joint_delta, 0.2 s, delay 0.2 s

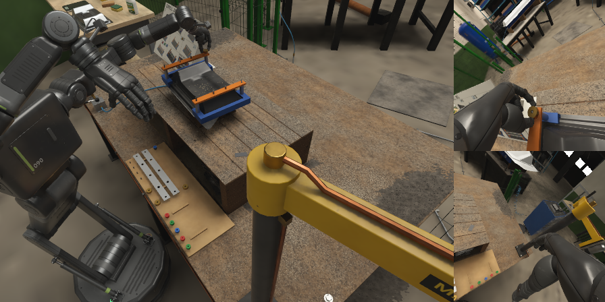R joints 130 3 -80 71 -90 101 -111, 430 71 639, 0 0 -100, 100 0 0, 96, tips 15 -12 123, 21 106 124, 4 106 125, -13 107 122, -28 104 102. L joints -1 91 20 57 53 -81 47, 290 835 398, 0 0 -100, -13 -99 0, 6, tips 6 -33 125, 26 -63 126, 7 -45 74, -10 -41 66, -21 -40 60. Torso joints 376. Base. Camera 885 -399 1090, -27 63 -73, 94 33 -5

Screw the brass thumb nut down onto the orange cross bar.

L501499500500499500499499t492500500i506501500m500500500l500500500 B500500500
